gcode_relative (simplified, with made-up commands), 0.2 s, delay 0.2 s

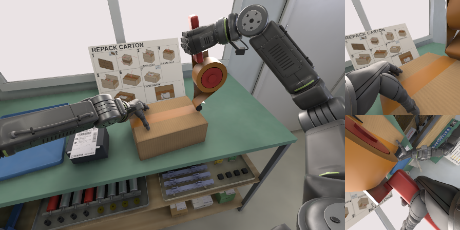R 606 -311 1162, 97 8 -22, -15 93 -34, 18, tips -14 -5 98, 16 25 74, 5 26 67, -7 23 66, -16 25 65. L 572 -146 938, -5 -50 -86, -95 29 -11, 81, tips 14 10 102, 18 -88 105, 4 -90 106, -10 -91 102, -24 -88 86. Base. Head -26 41. Camera 126 -38 1345, 68 -32 -66, -43 -90 0

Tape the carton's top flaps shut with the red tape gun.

T1 G91 G1 X0.6 Y0.3 Z0.4 A0.0 B0.0 C0.0 S16.2
